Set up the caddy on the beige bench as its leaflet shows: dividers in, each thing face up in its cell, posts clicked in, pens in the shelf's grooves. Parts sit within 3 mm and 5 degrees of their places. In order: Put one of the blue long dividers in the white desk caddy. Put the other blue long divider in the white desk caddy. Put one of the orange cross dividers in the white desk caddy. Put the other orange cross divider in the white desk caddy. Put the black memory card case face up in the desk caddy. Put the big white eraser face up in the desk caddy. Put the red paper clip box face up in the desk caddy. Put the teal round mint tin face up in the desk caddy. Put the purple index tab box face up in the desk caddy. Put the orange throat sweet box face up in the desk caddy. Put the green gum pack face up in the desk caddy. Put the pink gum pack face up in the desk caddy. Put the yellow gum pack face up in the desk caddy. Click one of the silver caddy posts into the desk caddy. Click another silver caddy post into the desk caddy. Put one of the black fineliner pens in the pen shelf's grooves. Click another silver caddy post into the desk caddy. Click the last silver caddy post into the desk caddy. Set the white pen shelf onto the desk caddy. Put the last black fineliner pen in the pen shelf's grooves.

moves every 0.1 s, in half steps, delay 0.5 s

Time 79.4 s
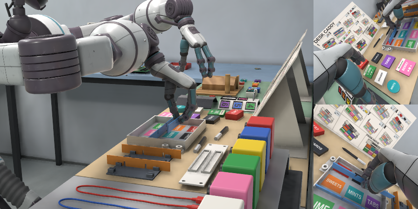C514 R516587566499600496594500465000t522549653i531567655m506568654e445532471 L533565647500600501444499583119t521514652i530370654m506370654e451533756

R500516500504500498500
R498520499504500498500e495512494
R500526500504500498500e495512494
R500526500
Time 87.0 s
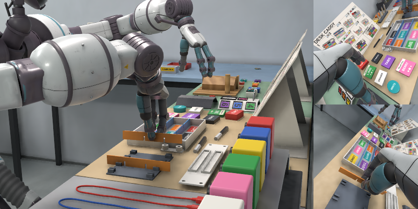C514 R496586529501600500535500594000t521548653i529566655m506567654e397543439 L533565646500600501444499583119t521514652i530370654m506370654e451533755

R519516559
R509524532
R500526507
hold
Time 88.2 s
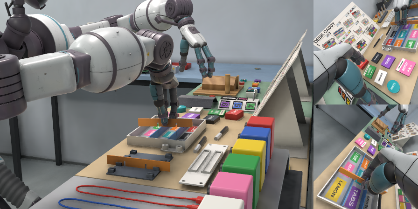C514 R505586559505600498535500594000t521548653i529566655m506567654e421540451 L533565647500600501444499583119t521514652i530370654m506370654e451533755

R498510503
R497510500502500504500
R500512500502500507500
R503516500502500507500
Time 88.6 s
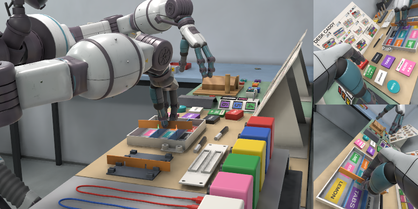C514 R505588560506600503536495593000t521548653i529566655m506567654e419543450 L533565646500600501444499583119t521514652i530370654m506370654e451533756

R503520500504500505500
R501524498
R501524498e500504500
R500516500e502500501
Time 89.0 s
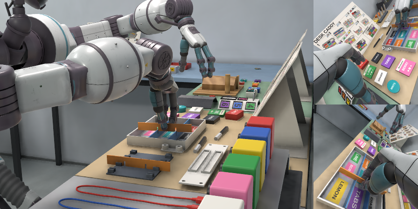C514 R504590560505600505536494593000t521548653i529566655m506567654e419545449 L533565647500600501444499583119t521514652i530370654m506370654e451533756

hold
hold
hold
Rt501506498i500495498m500498499
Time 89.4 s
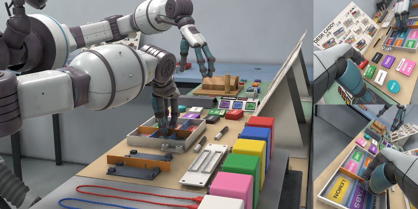C514 R505595560502600507536493593000t521548653i529566655m506567654e419548450 L533565647500600501444499583119t521514652i530370654m506370654e451533756

Rt500499500i500499500m500499500
Ri500501500m500501500
hold
Rt500499500i500501500m500502500
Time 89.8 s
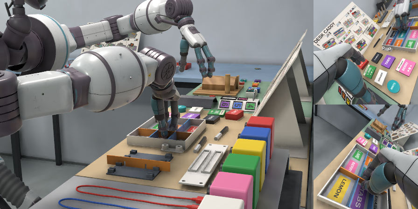C514 R505596560502600507536493593000t521548653i529566655m506567654e419548450 L533565647500600501444499583119t521514652i530370654m506370654e451533756

Ri500501500m500502500
Rt500495500i500506500m500506500
Rt500493500i500510499m500507500
Ri500508500
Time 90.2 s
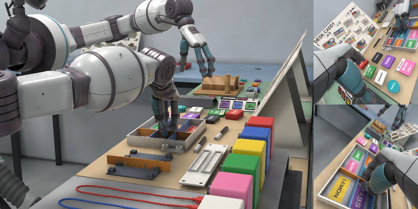C514 R505596560502600507536493593001t521546653i529567655m506568655e419548450 L533565647500600501444499583119t521514652i530370654m506370654e451533756

Rt500497500
Rt501500500
hold
R500492500
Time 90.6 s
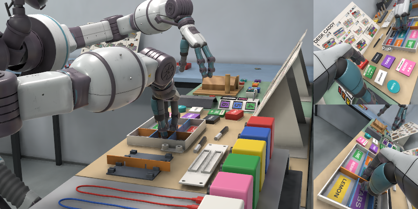C514 R505596560502600507536493593007t521543653i529570655m506572654e419548450 L533565646500600501444499583119t521514652i530370654m506370654e451533756

R500478500
R496460489498500499500
R489446472
R478448446497500498500e456472472
R468468419495500496500e435480464
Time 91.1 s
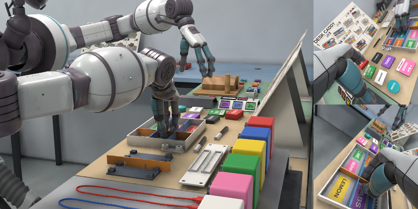C514 R505596560502600507536493593016t521540653i529577655m506576655e419548450 L533565646500600501444499583119t521514652i530370654m506370654e451533756

R461488401492500494500e413490455
R459494395493500492500e407496458
R457496393492500494500e403498460
R459494395494500495500e408500466
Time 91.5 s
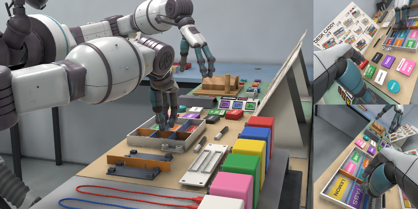C514 R503587556502600506536494593016t522540653i529577655m506576655e418545449 L533565647500600501444499583119t521514652i530370654m506370654e451533756

R459494395494498495500e409498472
R459494395494498495500e406496475
R461498401492500494500
R465514414494500495500
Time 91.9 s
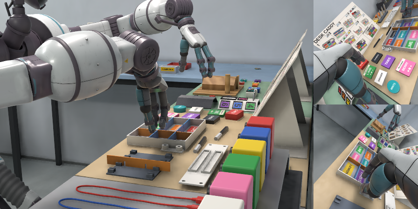C514 R496585537508600501536496593016t522540653i529577655m506576655e402543441 L533565646500600501444499583119t521514652i530370654m506370654e451533756

R475526436495500496500
R488532466
R497528490
R502516501
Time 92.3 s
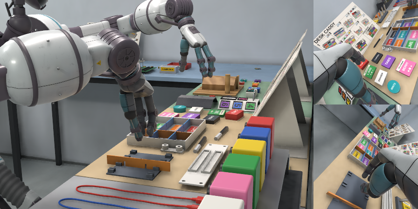C514 R487583515512599497535498594016t522540653i529577655m506576655e382542434 L533565646500600501444499583119t521514652i530370654m506370654e451533756

R502504501
hold
hold
R500508500
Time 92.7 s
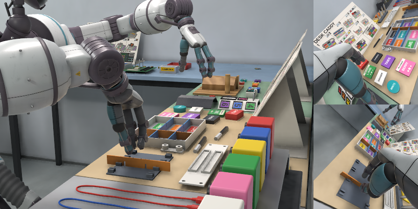C514 R483588504515599495535500594016t522540653i529577655m506576655e369544432 L533565646500600501444499583119t521514652i530370654m506370654e451533756

R503518500
R501526498500498500500
R500526500
R500522500
R500516500e500496500
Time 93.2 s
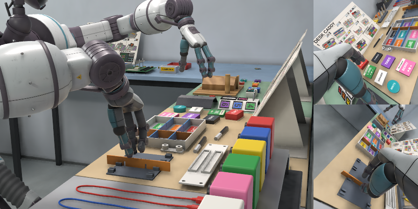C514 R483589504514599494535500594016t522540653i529577655m506576655e370545433 L533565646500600501444499583119t521514652i530370654m506370654e451533756

Re500494500
R500502500
hold
hold
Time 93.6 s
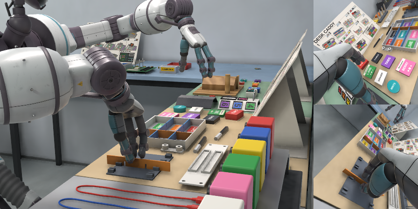C514 R483594504514599495534500594016t522540653i529577655m506576655e370546433 L533565646500600501444499583119t521514652i530370654m506370654e451533756

hold
Lm500501500
Li497500500m500518500
Li494500500m500550485
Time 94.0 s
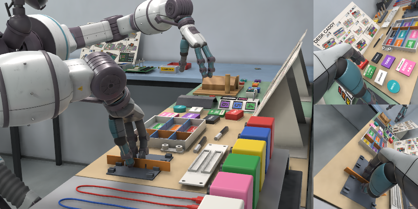C514 R483596504514599495534500594016t522540653i529577655m506576655e369546433 L533565647500600501444499583119t521514652i530370654m506370654e451533756

Li493500499m502567457
Li494500499m503555442
Lm503527454
hold
Lm500502493
hold
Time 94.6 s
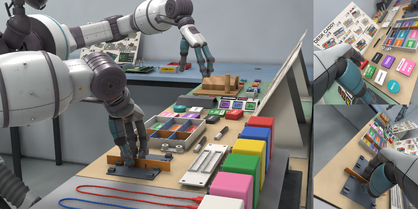C514 R483596504514599495534500594016t522540653i529577655m506576655e369546433 L533565647500600501444499583113t521514652i527371653m506391653e451533756

Lm500500499
Rt500502501i500496500m500497500
Rt500504501i500494500m500495500
Ri500494500m500495500
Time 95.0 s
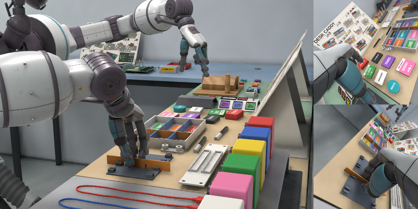C514 R483596504514599495534500594016t522540653i529577655m506576655e369546433 L533565647500600501444499583085t521514652i521371653m509445595e451533756

Rt500506500i500493500m500495500
Rt500506500i500493500m500495500
Rt500506500m500495500
R500496500t500506500i500498499m500495500
R500486500t500505498i500494498m500499499
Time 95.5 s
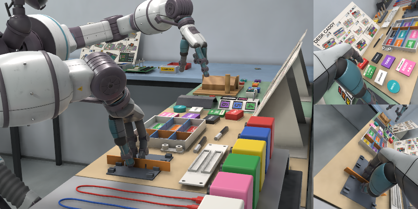C514 R483596504514599495534500594012t522541654i529574655m506574655e369546433 L533565647500600501444499583085t521514652i521371653m509446593e451533756

R500472500t501510496i500491497m500498498
R500458500500502500500t501515494i500488496m501496497
R504458511500514500500t501514495
R513468530498536499500t501515495i499489496m501494498
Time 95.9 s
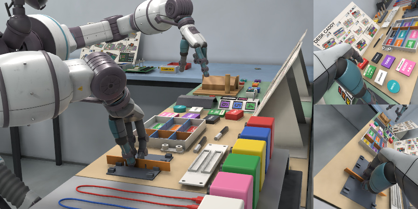C514 R483596504514599495534500594001t522547654i530568656m506568655e370546433 L533565647500600501444499583085t521514652i521371653m509446593e451533756

R518482546498554499500
R521490556500564497500e520480503
R523492557500566497500
R523494557500566497500
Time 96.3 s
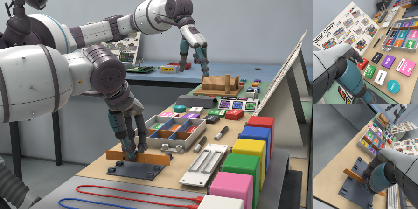C514 R483591504514599494535500594000t522548653i530566655m506568655e370545433 L533565646500600501444499583085t521514652i521371653m509446593e451533755

R523496557500568497500
R523496560500570497500
R525494561498570499500e609482531
R527494560497570498500e623478542
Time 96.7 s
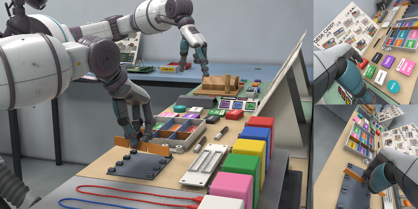C514 R486586512512599489563501578000t522548653i530566655m506567655e373542433 L533565647500600501444499583085t521514652i521371653m509446593e451533756

R527494560497570498500e632478554
R526494559496570499500e638482566
R524496558497572500500e640482580
R526494559497572500500e637482590
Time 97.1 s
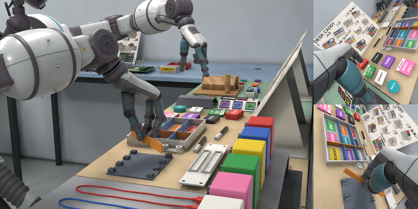C514 R491585523506599485591501540000t522548653i530566655m506567655e386540435 L533565646500600501444499583085t521514652i521371653m509446593e451532755

R525496561497570500500e625456596
R526496559496570502500e612418604
R524494558494570501500e599394611 Le497498500
R524492558496572502500e586390619
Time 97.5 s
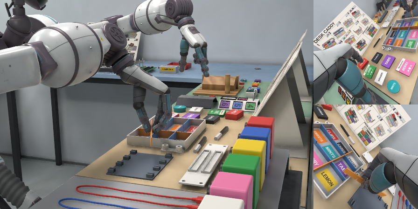C514 R496584534498599483600501493000t522548653i530566655m506567655e411536445 L533565647500600501444499583085t521514652i521371653m509446593e452533755

R524494555496572502500e572394621
R527492555498572503500e560398624
R524492555498570503500e547402625
R524492555499570502500t502515495m500495497e535408623
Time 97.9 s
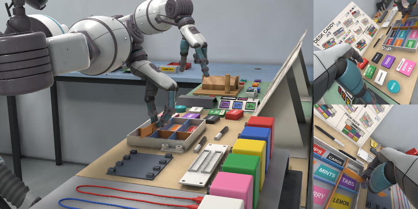C514 R500584546490598486584501446000t522548653i530566655m506567655e435527462 L533565646500600501444499583085t521514652i521371653m509446593e452533755

R525490554497570500500e534440612
R525492554499570502500e533472597
R523500552500568503500e529484589
R520508547502562501500e526498572
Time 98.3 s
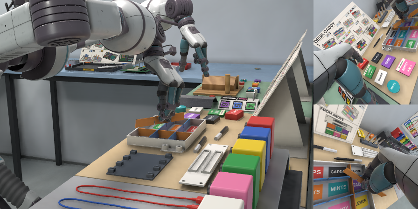C514 R505582557483598491548501413000t522548653i530566655m506567655e450507485 L533565647500600501444499583085t521514652i521371653m509446593e451532755

R516518539500550500500e525516551
R508530523500530500500
R504532508
hold
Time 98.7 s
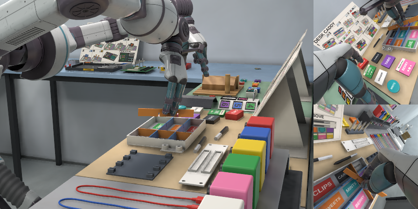C514 R509581568480598500501500400000t522548653i530566655m506567654e458494508 L533565647500600501444499583085t521514652i521371653m509446593e451532755

R501506498
hold
hold
hold
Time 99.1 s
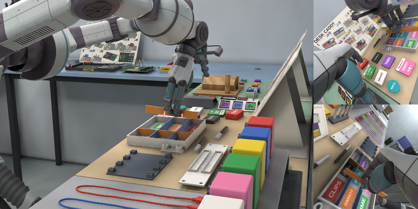C514 R513584577481598507466500406000t522548653i530566655m506567654e463496519 L533565647500600501444499583085t521514652i521371653m509446593e451533755

hold
hold
hold
hold
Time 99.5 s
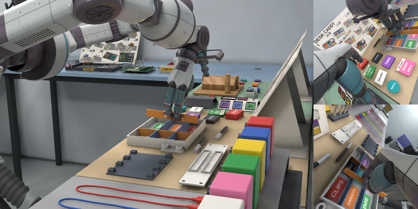C514 R513587577481598507465500406000t522548653i530566655m506567654e463497519 L533565646500600501444499583085t521514652i521371653m509446593e451533755

hold
R499504502494502501500e503492520
R500506503489502502500e504486535
R502508504488500503500
R500512503489500502500e511516518
R501512498 L500500500
R502512497
R503508500500500497500
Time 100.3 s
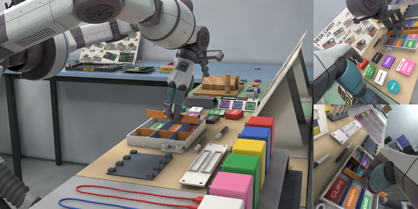C514 R513587576480598505465498406000t522548653i530566655m506567654e463497520 L533565646500600501444499583085t521514652i521371653m509446593e451533756

R499512502498500493500
R499516502496500492500
R499520502498500493500
R499524502
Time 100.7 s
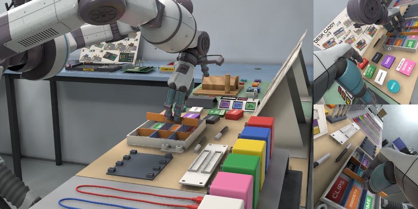C514 R513589576479598499465492407000t522548653i530566655m506567654e465498524 L533565647500600501444499583085t521514652i521371653m509446593e451533756

R497524500
R498516499
hold
R500502500t503515495
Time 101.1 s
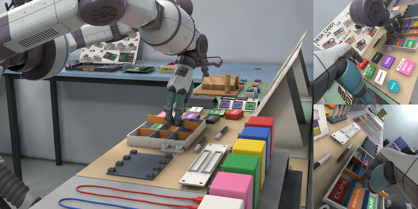C514 R514592576483599497465492407000t522548653i530566655m506567654e465499524 L533565647500600501444499583085t521514652i521371653m509446593e451533756

hold
hold
hold
hold
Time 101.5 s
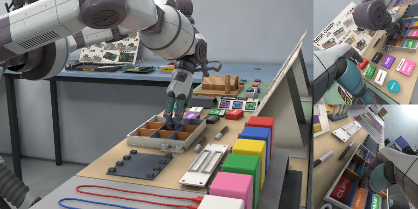C514 R513595576484599498464492407000t522548653i529566655m506567654e466501524 L533565647500600501444499583085t521514652i521371653m509446593e451533756

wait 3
Rt503514495 Li500502501
Rt501507498i500495498m500498499 Lt500496501i500511502
Rt500499500i500501500m500501500 Lt500493501i500514502
Lt500490501i500515501
Rt500499500m500501500 Lt500490501i500511500
Rt500499500i500501500m500501500 Lt500489500i500511500
Rt500499500i500502500m500502500 Lt500489500i500511500
Rt500495500i500506500m500505500 Lt500489500i500511500
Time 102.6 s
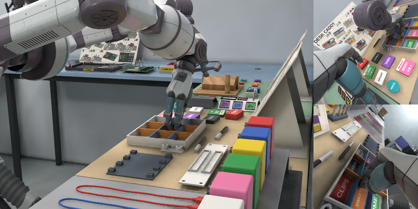C514 R513595577484599498464492407000t522548653i530566655m506567654e466501524 L533565647500600501444499583083t522513652i521374654m509446593e451533756

Rt500492500i500511500m500507500 Lt500490500i500511500
Rt500494500i500507499 Lt500489500i500505500
Rt500498500 Lt500490500i500504500
Lt500497500i500501500
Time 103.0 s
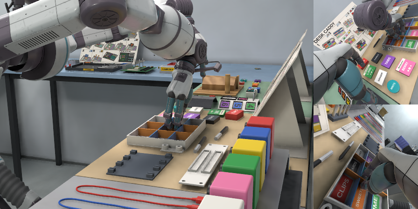C514 R513596577484599498464492407002t522546654i530568656m506569655e466501524 L533565647500600501444499583062t522501653i521391655m509446593e451533756

Lt500496500i501509499m500500499
Lt499500500i500501500m500500501
Lt500496500m500500501
Lt500496500i500501500m499500500
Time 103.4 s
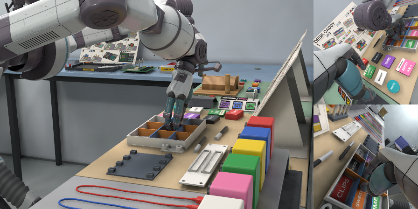C514 R513596577484599498464492407016t521539654i530576655m506575654e466501524 L533565647500600501444499583042t522488653i521404655m509446593e451533756

Lt501488498i501511498m500500496
Lt500498500i500499500m500500499
Lm500500501
hold
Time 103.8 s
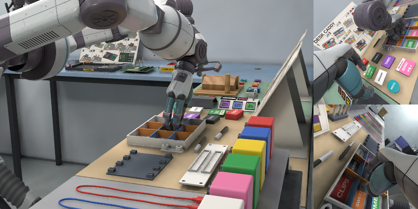C514 R513596577484599498464492407016t521540654i530576654m506576655e466501524 L533565647500600501444499583034t522482653i522409654m509446592e451533756

hold
hold
hold
hold
